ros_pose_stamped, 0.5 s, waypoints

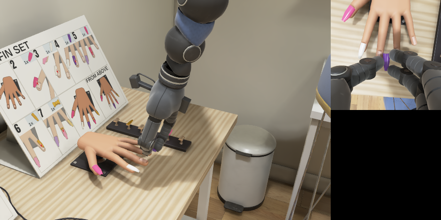R 633 46 94, 22 -14 -97, -44 -90 3, 6, tips 0 -14 177, 15 15 178, -15 14 178. Base. Camera 671 779 599, -8 -87 -49, -100 7 4
pose: {position: {x: 0.6326, y: 0.0462, z: 0.0939}, orientation: {x: 0.966, y: -0.221, z: 0.124, w: 0.043}}
gripper: {position: 0.0062}
thumb: {thumb_x: 0.0000, thumb_y: -0.0145, thumb_z: 0.1765}
index: {index_x: 0.0152, index_y: 0.0146, index_z: 0.1781}
middle: {middle_x: -0.0152, middle_y: 0.0138, middle_z: 0.1782}
base: {forward: 0.0000, left: 0.0000, turn_left: 0.000}

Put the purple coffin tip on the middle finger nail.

pose: {position: {x: 0.6425, y: 0.0564, z: 0.0812}, orientation: {x: 0.957, y: -0.289, z: 0.001, w: 0.016}}
gripper: {position: 0.0024}
thumb: {thumb_x: 0.0000, thumb_y: -0.0123, thumb_z: 0.1758}
index: {index_x: 0.0152, index_y: 0.0127, index_z: 0.1776}
middle: {middle_x: -0.0152, middle_y: 0.0128, middle_z: 0.1776}
